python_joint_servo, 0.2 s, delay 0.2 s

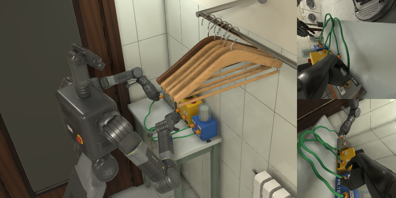R joints 21 26 -48 113 8 -46 -6, 465 -22 909, 60 0 -80, 44 84 33, 19, tips 15 23 124, 15 71 125, 6 44 74, -10 40 66, -21 39 60. L joints 47 40 -42 59 87 -65 -134, 595 326 865, 67 0 -74, 36 87 33, 0, tips 18 -38 124, 16 -59 126, 7 -45 62, -10 -43 56, -22 -42 51. Torso joints 372. Base. Camera -485 -1259 2163, 44 70 -56, 80 -59 -10
right.servo_j([0.371, 0.457, -0.846, 1.964, 0.141, -0.800, -0.098])
right.gripper.move(0.019)
right.move_thumb(0.015, 0.023, 0.124)
right.move_index(0.015, 0.071, 0.125)
right.move_middle(0.006, 0.044, 0.074)
right.move_ring(-0.010, 0.040, 0.066)
right.move_little(-0.021, 0.039, 0.060)
left.servo_j([0.813, 0.697, -0.728, 1.023, 1.518, -1.136, -2.332])
left.gripper.move(0.000)
left.move_thumb(0.018, -0.038, 0.124)
left.move_index(0.016, -0.059, 0.126)
left.move_middle(0.007, -0.045, 0.062)
left.move_ring(-0.010, -0.043, 0.056)
left.move_little(-0.022, -0.042, 0.051)
torso.move(0.372)
base.move(0.000, 0.000, 0.000)

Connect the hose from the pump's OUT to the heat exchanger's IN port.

right.move_ring(-0.010, 0.040, 0.065)
left.servo_j([0.837, 0.672, -0.722, 0.968, 1.527, -1.145, -2.381])
left.move_thumb(0.017, -0.053, 0.118)
left.move_index(0.019, -0.042, 0.120)
left.move_little(-0.021, -0.041, 0.051)
